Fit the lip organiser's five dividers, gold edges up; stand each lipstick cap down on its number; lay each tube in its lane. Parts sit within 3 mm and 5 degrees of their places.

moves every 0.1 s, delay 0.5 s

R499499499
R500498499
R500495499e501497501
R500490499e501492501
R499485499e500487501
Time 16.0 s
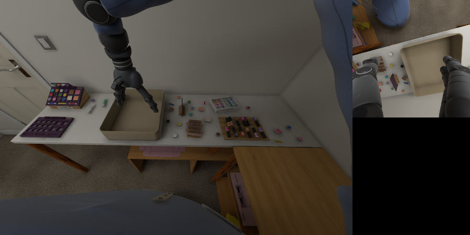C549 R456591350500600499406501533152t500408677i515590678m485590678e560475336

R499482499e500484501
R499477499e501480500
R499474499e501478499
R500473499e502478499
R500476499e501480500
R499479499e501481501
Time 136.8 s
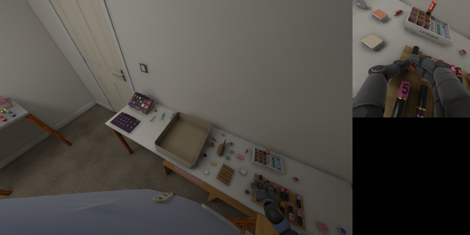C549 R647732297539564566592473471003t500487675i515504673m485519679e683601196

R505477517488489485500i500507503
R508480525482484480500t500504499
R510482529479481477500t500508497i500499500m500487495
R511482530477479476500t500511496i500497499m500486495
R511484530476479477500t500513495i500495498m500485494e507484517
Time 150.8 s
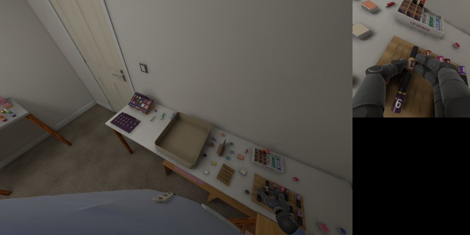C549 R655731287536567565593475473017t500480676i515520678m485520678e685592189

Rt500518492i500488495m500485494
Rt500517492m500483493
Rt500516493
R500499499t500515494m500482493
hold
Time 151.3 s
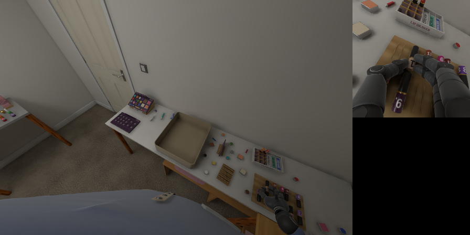C549 R655732287537567565593475473010t500483676i515514677m485518678e685592189

hold
hold
R500498499
R500494499
R500488499
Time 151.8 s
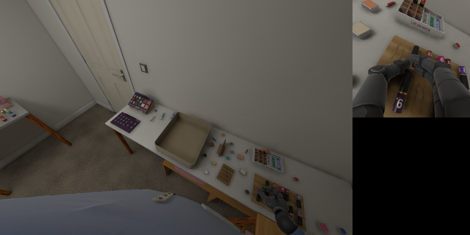C549 R655732287537567565593474473003t500486675i515504673m485519678e685592189

R500482502499499498500t500509496i500503501m500484494
R499477506497496495500t500503499i500507503m500488496
R500475514493492490500
R501476524486486483500e505487508
R502477533481482477500m500489496e505492513
R502479537479480476500t500508497i500499500m500488496e505494516
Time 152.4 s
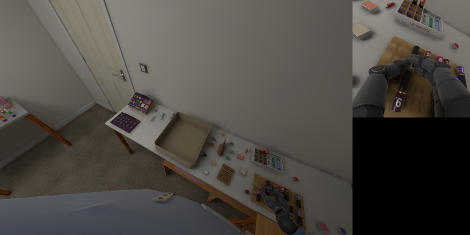C549 R655730287537567565593474473002t500487675i515503673m485520678e685591188

R503480537478479476500t500510496i500497499m500487495
R503480537477478477500t500512495i500496499m500485495
R502482534477479479500t500513494i500495498m500484494
R502484531479481482500t500515493i500495498m500482493
R501486529480482484500t500514494
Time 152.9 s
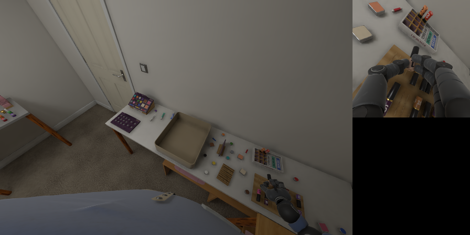C549 R656719297541569560587450498008t500484676i515510676m485519678e687585191

R502488526481484486500t500514494m500481492
R502490524483486487500
R501491523483486488500
R500492522483486489500t500512495m500481493
R501493522483486490500i500501500
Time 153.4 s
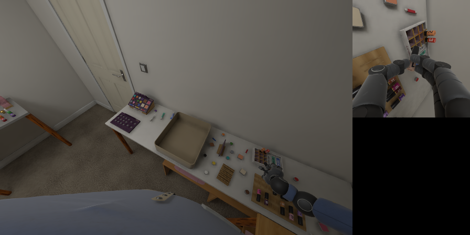C549 R658710315549573549553431550004t500486675i515505674m485519678e689585200

R500494523482487490500m500482493
R501494524481486489500t500511496i500501501
R501494527479484488500i500501501e488521553
R501495528477483489500e487516556
R500496524481486491500m500483493e488510547
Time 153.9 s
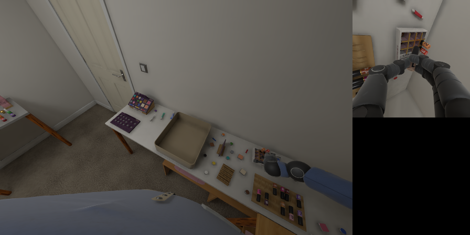C549 R660705327554574540519443580002t500486675i515503673m485519678e688590214

R499498517486490493500t500509496i500501500m500485494e490507534
R499499512488492494500t500508497i500502501m500486495
R499500511489492495500t500507497i500503501e492499528
R499500513489492496500e496487531
R500500516487491495500t500505498i500503501m500487495e496477541
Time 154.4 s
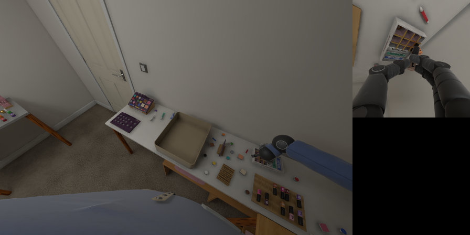C549 R662702340558576531484473595003t500486676i515505674m485519678e684599237

R500501520484488494500t500507497i500501500m500486495e493473548
R501504520483488494500t500509496i500499499m500484494e491476546
R500509515487490495500t500511496i500497499e491483536
R499513508492494497500t500512495m500483493e493489524
R499513502t500511496m500484494e496494513
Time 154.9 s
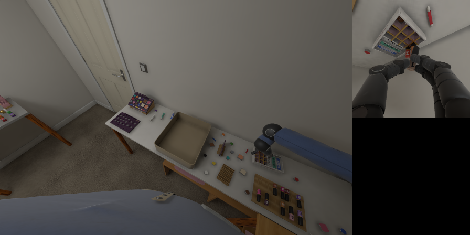C549 R663703348560576524466497594005t500485676i515507675m485519678e681599253

R499510500t500510496e498496507
Rt500509496i500501500m500485494e499495505
Rt500504498i500504502m500489496
Rt500502499i500506502m500491497
R498499499i500505502m500490497
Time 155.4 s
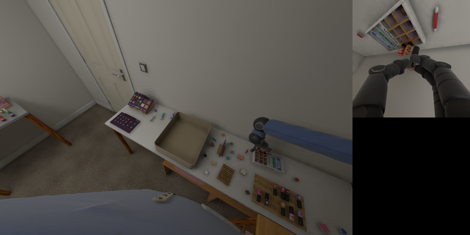C549 R664707355563575518451522584004t500485676i515506674m485519678e677588273

Rt500504499
Rt500506498i500500501m500490496
Rt500507498i500499500
hold
Rm500491497
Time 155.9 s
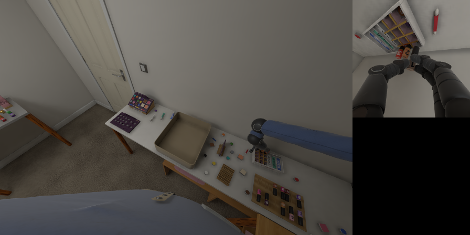C549 R664710356563575517450522584007t500484676i515508675m485518678e676587276

Rt500506498i500501500
Rt500505498m500491497
hold
Rt500504498m500492497
hold
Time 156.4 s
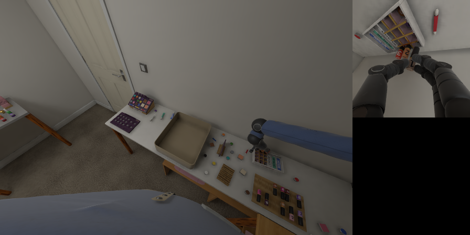C549 R664710356563576517450522584008t500483677i515510676m485517678e676587276

Rt500505498
Rt500506498m500491497
Rt500507498i500499500
hold
Rm500490497
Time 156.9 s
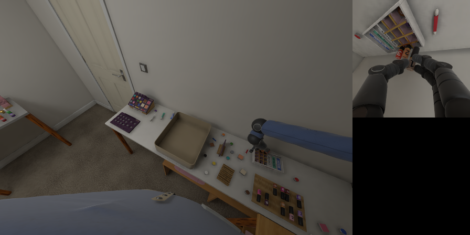C549 R664710356563576517450522584008t500483677i515511676m485518678e676587276

Rt500506498
hold
Rt500504498i500501500m500491497
R499499499499500500500i500502500m500492497e499497503
R499501499497500499500e495495512
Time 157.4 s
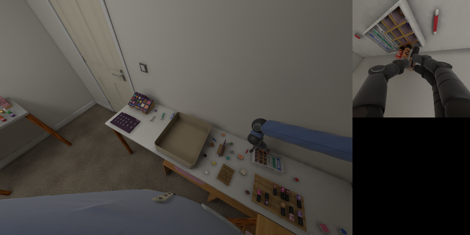C549 R664710356563576517450522584008t500484677i515510676m485518678e676587276

R499504500496500498500e493496516
R498507500t500506498i500499500m500491497e493498514
R498512499t500507498i500498500e495501508
R499516498t500508497m500490496
R499517498
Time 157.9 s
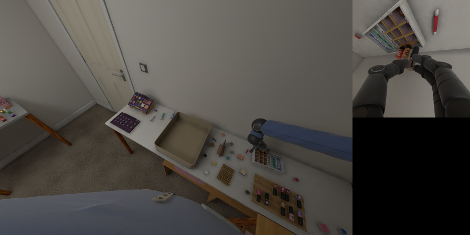C549 R664711356563576517450523584008t500483677i515511676m485518678e675586277

R498512499t500506498m500491497
R498507500i500501500
R498503500t500505498
Rm500492497
hold
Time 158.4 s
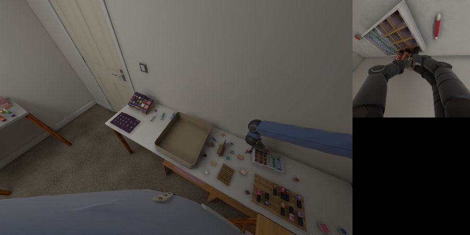C549 R665716355565575514451526583008t500484677i515510676m485518678e672586283

R499499499t500507498i500499500m500491497
hold
Rt500508497i500498499m500490496
Rt500509496i500498499m500489496
Rt500505498i500499500m500494498
